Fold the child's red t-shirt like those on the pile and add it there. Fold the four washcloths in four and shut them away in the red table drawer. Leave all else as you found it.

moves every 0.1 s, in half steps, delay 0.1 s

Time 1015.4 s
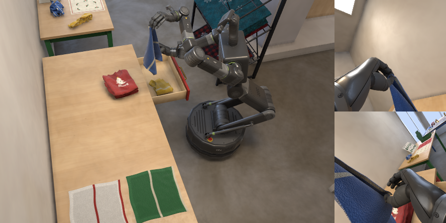C552 R487830632414511451450486585025t515527624i521567625m504567625r487567622l472570609e552875695 L490771621432550447540586531000t515454622i520441625m504442624r488446622l472445609e554792582

hold
hold
hold
hold
hold
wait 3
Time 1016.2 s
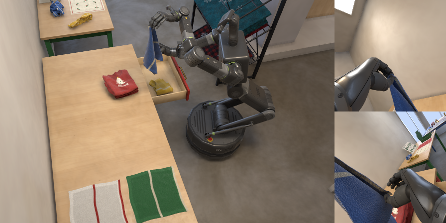C552 R487830632414511451450486585025t515527624i521567625m504567625r487567622l472570609e552875695 L490771621432550447540586531000t515454622i520441625m504442624r488446622l472445609e554792582

hold
R500498500498492501500
R495498499498482501500e500502528
R491498501500478500500
R491496501500476500500
R493498500500476500500
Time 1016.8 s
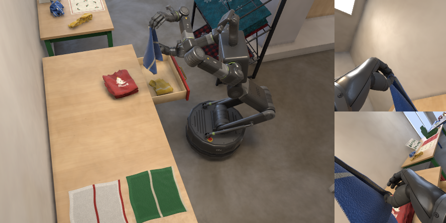C552 R486830631418510443442486580025t515527624i521567625m504567625r487567622l472570609e552876700 L490771621432550447540586531000t515454622i520441625m504442624r488446622l472445609e554792582

R493498500500476500500
R491498501500478500500
R493498500500480500500
R496498500500486500500e501496525
R500498500
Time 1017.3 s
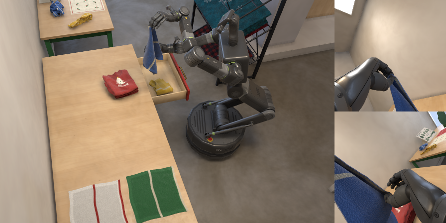C552 R484830630432511428427486567025t515527624i521567625m504567625r487567622l472570609e553876708 L490771621432550447540587530000t515454622i520441625m504442624r488446622l472445609e554792582

hold
hold
hold
hold
hold
hold
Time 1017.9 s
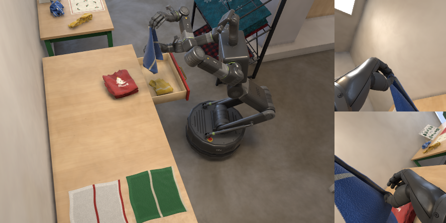C552 R484830630433511427426486566025t515527624i521567625m504567625r487567622l472570609e553876709 L490771621432550447540587530000t515454622i520441625m504442624r488446622l472445609e554792582

hold
hold
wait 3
R503498498t500501500i500498500m500498500r500498500l500498500
R506498494t501503500i500499500m500499500r500495500l500494500
R508500493t501510498i500496499m500498499
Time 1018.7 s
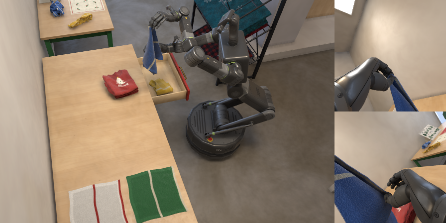C552 R484830630433511427426486566025t515527624i521567625m504567625r487567622l472570609e553876709 L490771621432550447540587530000t515454622i520441625m504442624r488446622l472445609e554792582

R508500493t500503500i500496500m500496500r500496500
R507500496t500502501l500498500
R507498496i500498501m500496501r500497500l500497500
R507498496t500502500i500496500m500496500
R506498494t500504499i500498500m500499500r500496500l500495500
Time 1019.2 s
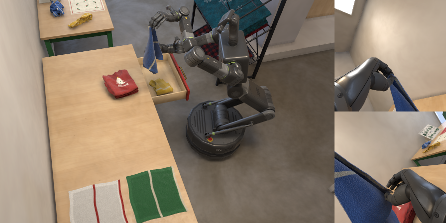C552 R486831629433511427426486566015t515532625i521562625m504562625r487561622l472563609e553877707 L490771621432550447540587530000t515454622i520441625m504442624r488446622l472445609e554792582

Rt501511497i500494498m500497499r500496500l500495500
R505498497t500503500i500497500m500496500r500498500l500498500
Rt500503499i500498499m500498499r500497500l500498500
Rt501508497i499495499m500497499r500497500l500498500
Rt502517493i499490497m500495498r500496500l500496500
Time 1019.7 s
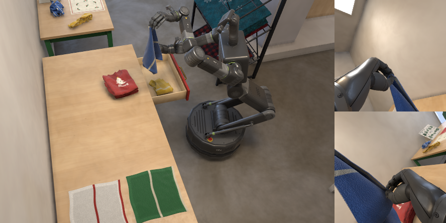C552 R486831628433511427426486566003t516539623i521557624m504557624r487556622l472558610e553877707 L490771621432550447540587530000t515454622i520441625m504442624r488446622l472445609e554792582

hold
hold
Rt501515494i500491496r500499500
Ri500490496m500498499l500499500
Rr500499500
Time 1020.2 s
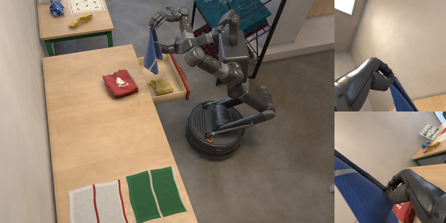C552 R486831628433511427426486566000t516542622i521556625m504554623r487553622l473555610e553877707 L490771621432550447540587530000t515454622i520441625m504442624r488446622l472445609e554792582

hold
Rm500497499
hold
hold
Rr500499500l500499500
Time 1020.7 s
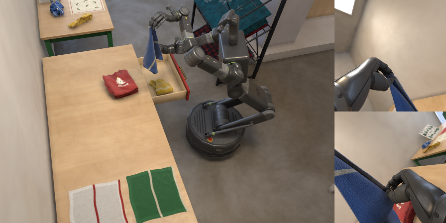C552 R486831628433511427426486566000t516543622i522556625m504553623r487552622l473554610e553877707 L490771621432550447540587530000t515454622i520441625m504442624r488446622l472445609e554792582

hold
hold
hold
hold
hold
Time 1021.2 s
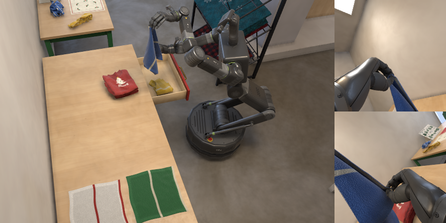C552 R486831628433511427426486566000t516543622i522556625m504553624r487551622l473553610e553877707 L490771621432550447540587530000t515454622i520441625m504442624r488446622l472445609e554792582

hold
hold
hold
hold
hold
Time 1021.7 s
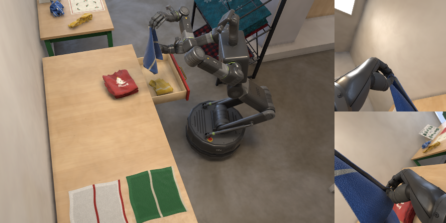C552 R486831628433511427426486566000t516543622i522556625m504553624r487551622l473553610e553877707 L490771621432550447540587530000t515454622i520441625m504442624r488446622l472445609e554792582

hold
hold
hold
hold
hold
R504500511506500499500 L503504498500506500500
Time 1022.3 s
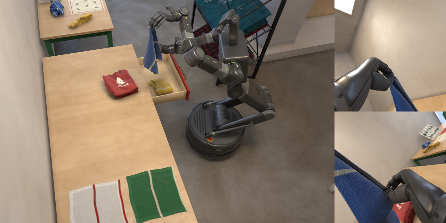C552 R486831628433511427426486566000t516543622i522556625m504553624r487551622l473553610e553877707 L490771621432550447540587530000t515454622i520441625m504442624r488446622l472445609e554792582

R508502525513500499500 L503510498501510497500
R512502544522500499500e498484552 L503520494501518495500
R512504556527498498500e500478567 L503526494500522493500
R512502560531498498500e502474571 L502530492499526491500
R513500557531498498500e503472565 L503530494502526492500
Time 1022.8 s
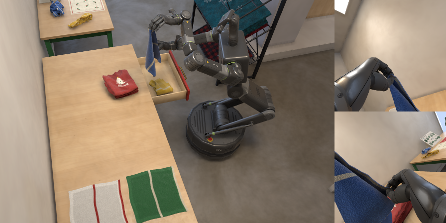C552 R488833638434525429425476562000t516543622i522556625m504553624r487551622l473553610e553873719 L490776620427553458548585524000t515454622i520441625m504442624r488446622l472445609e553796573

R512496556531500498500 L502530492502526492500
R511496554533500497500 L502530492502526492500
R508496549533500497500 L502530492499526491500
R506494545531498498500 L502530492499524491500
R505492544530498496500 L502530492499524491500e508524454
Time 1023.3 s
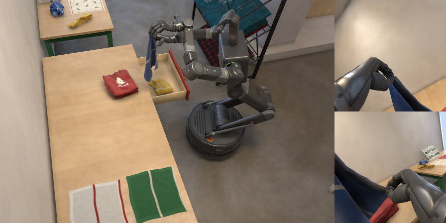C552 R490833651435544438424462553000t516543622i522556625m504553624r487551622l473553610e554866732 L490785619423559475558581513000t515454622i520441626m504442624r488446622l472445609e553803561

R503488545530500496500 L502530492502526492500
R502484543531500498500e504454539 L502528492502526492500
R501480541531500498500 L501530490502526492500
R502478538533498497500 L502530492500526493500
R502476536533498497500t501514494 L502530492500526493500
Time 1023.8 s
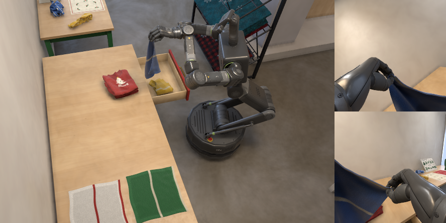C552 R490831661436559450423452542000t516543622i522556625m504553624r487551622l473553610e555857740 L490792618424564490564577501000t515454622i520441625m504442624r488446622l472445609e555809552

R500474532531500498500 L502528492502526492500
R500474528531500498500 L499530491501526490500
R501474522531500498500 L499530491501526490500
R501474518531498498500 L499530491500526493500
R501472518531500498500 L500528493500526493500
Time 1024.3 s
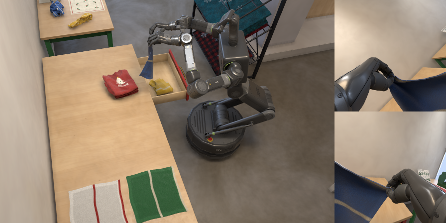C552 R490825670438572469421444526000t516543622i522556625m504553624r487551622l473553610e555845744 L489801617429570509569571486000t515454622i520441625m504442624r488446622l472445609e560819539

R500470516532500495500e497452502 L500528493500526493500
R503466512531500498500e496448498 L500530493501526490500
R503466512531498498500 L500530493502526492500
R503464510531498498500 L500530493502526492500
R501464509530500496500 L499530494500524493500
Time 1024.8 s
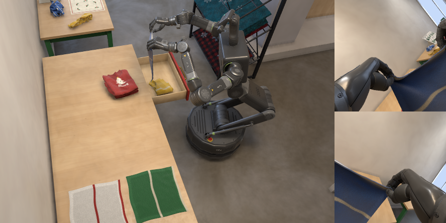C552 R490819673440579488420441511000t516544622i522556625m504553624r487551622l473553610e554836744 L489808616437574523569567472000t515454622i520441625m504442624r488446622l472445609e564824533

R502468503526500497500 L499524494500520493500
R501476502520500498500 L500518496500516496500
R503486501
L503502501
hold
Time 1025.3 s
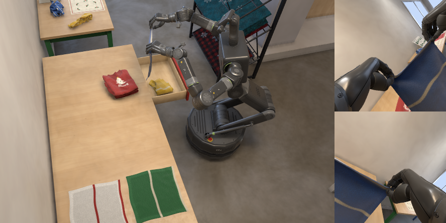C552 R490813674442581501419442501000t516544622i522556625m504553624r487551622l473553610e553828741 L489813615444577531567564463000t515454622i520441625m504442624r488446622l472445609e567828529

hold
hold
hold
hold
hold
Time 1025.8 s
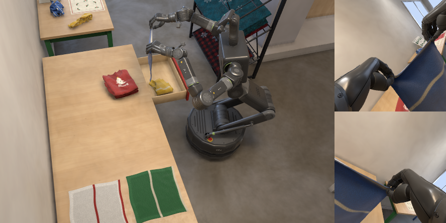C552 R490813674442581501419442501000t516544622i522556625m504553624r487551622l473553610e553828741 L489813615443577531567564463000t515454622i520441625m504442624r488446622l472445609e567828529

hold
hold
hold
hold
hold
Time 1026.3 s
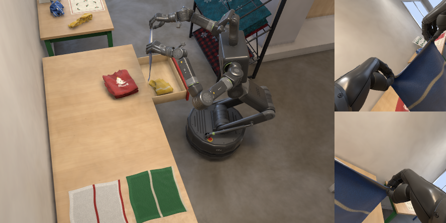C552 R490813675442581501419442501000t516544622i522556625m504553624r487551622l473553610e553828741 L489813615443577531567564463000t515454622i520441625m504442624r488446622l472445609e567828529

hold
hold
hold
hold
hold
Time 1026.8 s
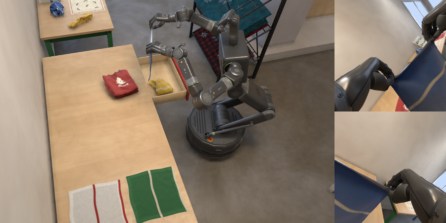C552 R490813675442581501419442501000t516544622i522556625m504553624r487551622l473553610e553828741 L489813615443577531567564463000t515454622i520441625m504442624r488446622l472445609e567828529

hold
hold
hold
hold
hold
hold
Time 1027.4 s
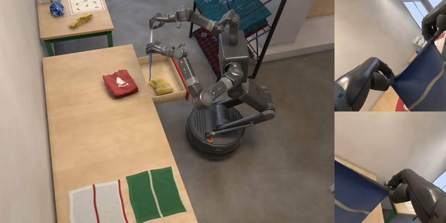C552 R490813675442581501419442501000t516544622i522556625m504553624r487551622l473553610e553828741 L489813615443577531567564463000t515454622i520441625m504442624r488446622l472445609e567828529

B499502499
B498508496
B496515492
B493521488
B491528484
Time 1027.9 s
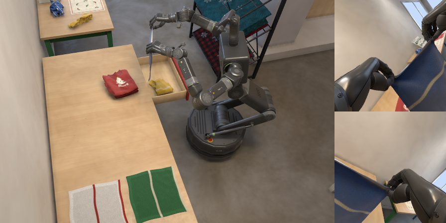C552 R491813674442581501419442503000t516544622i522556625m504553624r487551622l473553610e557828738 L490813614444577531567564462000t515454622i520441625m504442624r488446622l472445609e566828525

B490534481
B489539478
B487544475
B485550472
B484555469
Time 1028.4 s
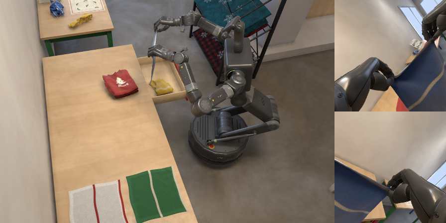C552 R500813665442581506419442509000t516544622i522556625m504553624r487551622l473553610e571828723 L493813605447577536563564457000t515454622i520441625m504442624r488446622l472445609e562828510

B483559467
B483563465
B482565464
B481568462
B480570461
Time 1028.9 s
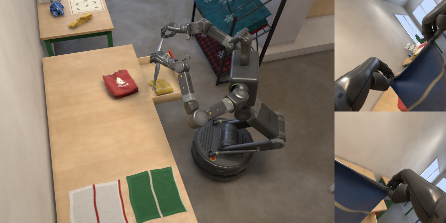C552 R511813649443581513421442519000t516544622i522556625m504553624r487551622l473553610e590828697 L497813591452577542558564449000t515454622i520441625m504442624r488446622l472445609e553828488

B480571460
B480571460
B480571460
B480572459
B481571460
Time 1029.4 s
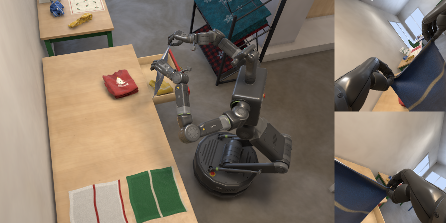C552 R522813629446581522425441531000t516544622i522556625m504553624r487551622l473553610e607828665 L500813574458577549549564441000t515454622i520441625m504442624r488446622l472445609e540828464

B481569462
B481566463
B482562465
B483560466
B485555469
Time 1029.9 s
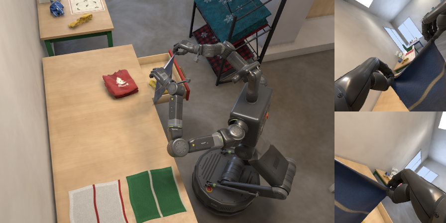C552 R530813609449581529430441541000t516544622i522556625m504553624r487551622l473553610e618828634 L500813558466577554541564435000t515454622i520441625m504442624r488446622l472445609e525828444

B486551472
B487546475
B488540477
B489534480
B491528484
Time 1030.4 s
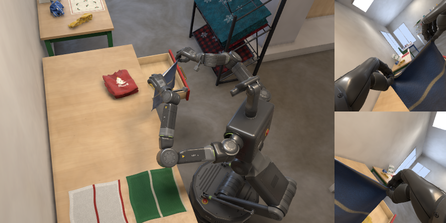C552 R533813595452581534434441547000t516544622i522556625m504553624r487551622l473553610e624828613 L498813547471577558534564432000t515454622i520441625m504442624r488446622l472445609e513828432

B493522488
B496515491
B497509495
hold
hold
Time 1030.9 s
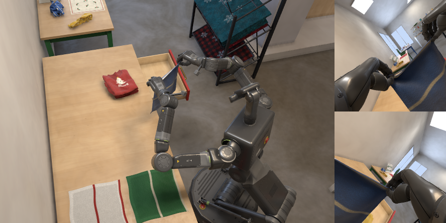C552 R534813590454581536436441550000t516544622i522556625m504553624r487551622l473553610e625828606 L497813543473577558532564430000t515454621i520441625m504442624r488446622l472445609e509828428

hold
hold
hold
hold
hold
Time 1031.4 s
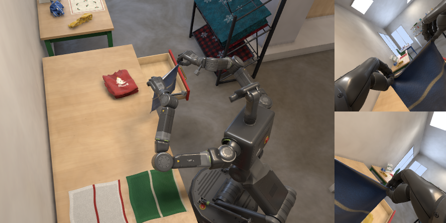C552 R534813590454581536436442550000t516544622i522556625m504553624r487551622l473553610e625828606 L498813543473577558532564430000t515454621i520441625m504442624r488446622l472445609e509828428

hold
hold
hold
hold
R502498476 L496498481500502500500
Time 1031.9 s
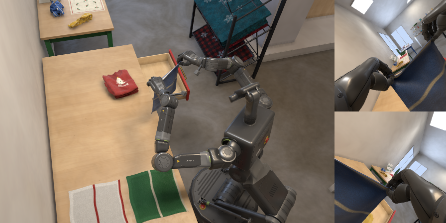C552 R534813590454581536436442550000t516544622i522556625m504553624r487551622l473553610e625828606 L498813543473577558532564430000t515454621i520441625m504442624r488446622l472445609e509828428

R499498447500502500500 L487498459
R494498411 L476498431501504497500
R491500389499504498500 L470500413501506495500
R492500384499504498500e422470446 L466504411501508495500
R493502388499504498500e434458446 L467506415501508495500
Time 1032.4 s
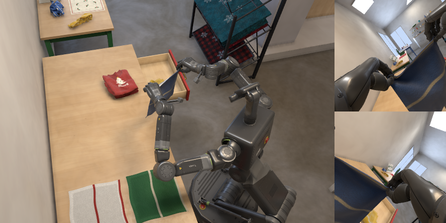C552 R532814570455582536436442551000t516544622i522556625m504553624r487551622l473553610e611824598 L492814527477577560531564430000t515454621i520441625m504442624r488446622l472445609e513831413

R493504400499504498500e450440446 L467508424500506496500
R492506407499504498500e460428443 L469508430500506496500
R492506414497504499500e469432446 L473510437500508496500
R492510419497504499500e470434441 L472512440500508496500
R492510426497504499500e476436440 L472510444500506496500
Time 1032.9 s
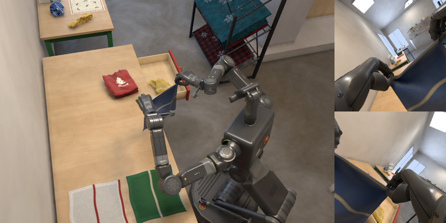C552 R530816547457582537438443554000t516544622i522556625m504553624r487551622l473553610e601808584 L484817510484577561529563428000t515454621i520441625m504443624r488446622l472445609e520833399

R493510432499504498500e482440441 L473514451500506496500
R492510440498504497500e483450443 L476516459501506495500
R491512445e482462446 L476516463502508496500
R492512451497504499500e484468449 L477516465501508497500
R494514457497504499500e488470451 L479518468500506496500
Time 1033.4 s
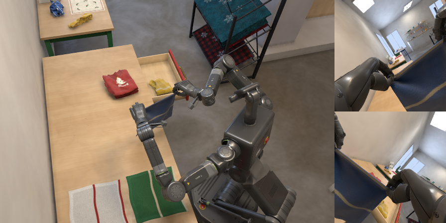C552 R527819532460583537439445557000t516544622i522556625m504553624r487551622l473553610e597796571 L477821499491577563527563427000t515454621i520441625m504443624r488446622l472445609e523836393

R492512463499504498500e491468449 L480518474500506496500
R491514468499504498500e494472455 L482518478500506496500
R492516475e493480460 L485520483500508496500
R495516480497504499500e493488467 L486520485500506496500
R495516484e494490474 L489518490501506495500
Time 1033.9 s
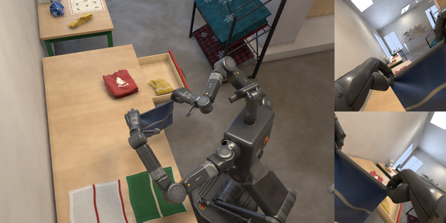C552 R524824524462584538440446559000t516544622i522556625m504553624r487551622l473553610e596790561 L473827494497577563526562426000t515454621i520441625m504443624r488446622l472445609e524837393

R495516491499504498500e493494476 L492520493501506497500
R495518499 L491522501501506497500
R492524507 L491526508
R491530517 L491530517
R491530524 L492528521
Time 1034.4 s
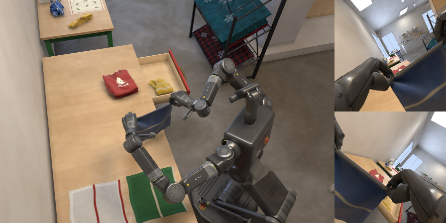C552 R522830524463585538441447561000t516544622i522556625m504553624r487551622l473553610e594791559 L470833494502577564524562425000t515454621i520441625m504443624r488446622l472445609e523839394

R497520518 L494520517
hold
L503498501
hold
hold
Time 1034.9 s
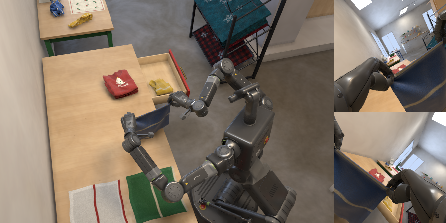C552 R521832527463585538441447561000t516544622i522556625m504553624r487551622l473553610e594793561 L469836496502577564524562425000t515454621i520441625m504442624r488446622l472445609e522840395

hold
hold
R502498503 L504496502
L505496504
R504498502
